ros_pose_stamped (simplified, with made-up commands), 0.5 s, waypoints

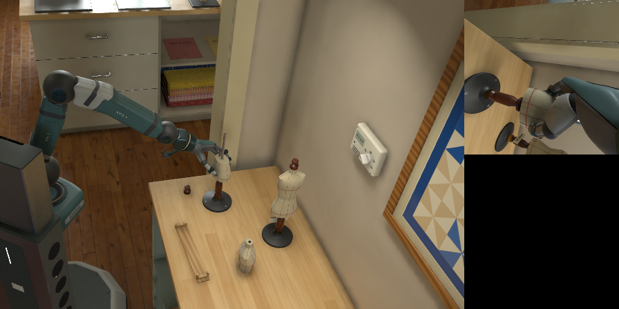R 330 -526 169, -20 -74 -64, 97 -26 0, 54, tips 12 17 123, 21 89 127, 4 83 126. Base. Camera -915 -901 1330, 74 20 -64, 34 -94 10
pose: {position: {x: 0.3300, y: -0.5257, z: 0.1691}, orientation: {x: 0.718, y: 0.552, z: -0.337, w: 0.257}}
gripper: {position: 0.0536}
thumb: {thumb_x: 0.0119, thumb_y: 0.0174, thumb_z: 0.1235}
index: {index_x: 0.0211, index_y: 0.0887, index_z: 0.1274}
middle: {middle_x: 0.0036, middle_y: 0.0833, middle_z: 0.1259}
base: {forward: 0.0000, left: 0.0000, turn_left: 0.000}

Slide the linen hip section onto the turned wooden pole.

pose: {position: {x: 0.3301, y: -0.5259, z: 0.1620}, orientation: {x: 0.720, y: 0.552, z: -0.335, w: 0.256}}
gripper: {position: 0.0690}
thumb: {thumb_x: 0.0125, thumb_y: 0.0043, thumb_z: 0.1237}
index: {index_x: 0.0211, index_y: 0.0971, index_z: 0.1270}
middle: {middle_x: 0.0036, middle_y: 0.0930, middle_z: 0.1255}
base: {forward: 0.0002, left: 0.0000, turn_left: 0.000}
